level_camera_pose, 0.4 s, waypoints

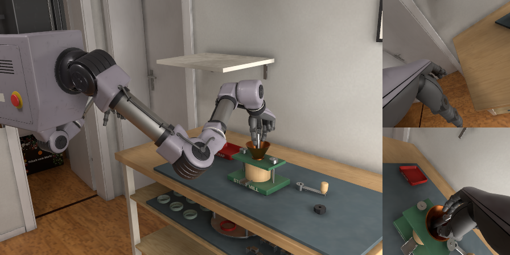R 213 461 1275, 0 100 0, 50 0 86, 36, tips 15 22 124, 23 72 126, 5 72 125, -11 40 66, -27 38 59. L -385 491 1715, 0 100 0, -57 0 -82, 96, tips 15 12 123, 26 -105 124, 5 -106 125, -16 -106 122, -40 -102 103. Base. Camera 641, -2 30 95, 100 5 0
R553615569500600500550500586036t500500500i500500500m500500500r500500500l500500500 L404623679500600500443500418096t500500500i500500500m500500500r500500500l500500500 B500500500

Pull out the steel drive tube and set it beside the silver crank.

R553615569500600500550500586028t500504500i500494500m500494500
